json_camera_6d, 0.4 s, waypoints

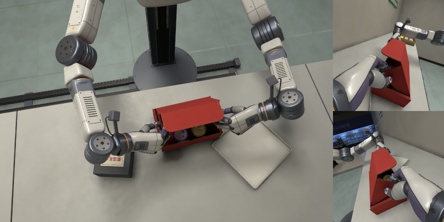R -18 45 788, 33 -41 85, 92 34 -20, 0, tips 13 39 123, 19 51 124, 2 56 128, -12 48 119, -27 50 110. L 168 9 805, -64 -15 75, 64 -66 41, 0, tips 12 -40 123, 23 -52 124, 4 -56 128, -10 -43 56, -22 -42 51. Base. Camera 883, -1 -37 -93
{"right": {"position": [-0.018, 0.045, 0.788], "rotation": [0.208, -0.847, -0.489, 0.919, 0.340, -0.199], "gripper": 0.000, "thumb": [0.013, 0.039, 0.123], "index": [0.019, 0.051, 0.124], "middle": [0.002, 0.056, 0.128], "ring": [-0.012, 0.048, 0.119], "little": [-0.027, 0.050, 0.110]}, "left": {"position": [0.168, 0.009, 0.805], "rotation": [-0.434, -0.741, -0.513, 0.635, -0.655, 0.409], "gripper": 0.000, "thumb": [0.012, -0.040, 0.123], "index": [0.023, -0.052, 0.124], "middle": [0.004, -0.056, 0.128], "ring": [-0.010, -0.043, 0.056], "little": [-0.022, -0.042, 0.051]}, "base": [0.000, 0.000, 0.000]}

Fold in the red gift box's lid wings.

{"right": {"position": [-0.016, 0.056, 0.798], "rotation": [0.284, -0.802, -0.525, 0.855, 0.460, -0.240], "gripper": 0.000, "thumb": [0.021, 0.065, 0.111], "index": [0.020, 0.041, 0.119], "middle": [0.005, 0.043, 0.121], "ring": [-0.012, 0.049, 0.120], "little": [-0.027, 0.050, 0.110]}, "left": {"position": [0.173, 0.018, 0.814], "rotation": [-0.444, -0.713, -0.542, 0.594, -0.687, 0.418], "gripper": 0.000, "thumb": [0.021, -0.068, 0.111], "index": [0.021, -0.040, 0.119], "middle": [0.005, -0.038, 0.117], "ring": [-0.010, -0.043, 0.056], "little": [-0.022, -0.042, 0.051]}, "base": [0.000, 0.000, 0.000]}
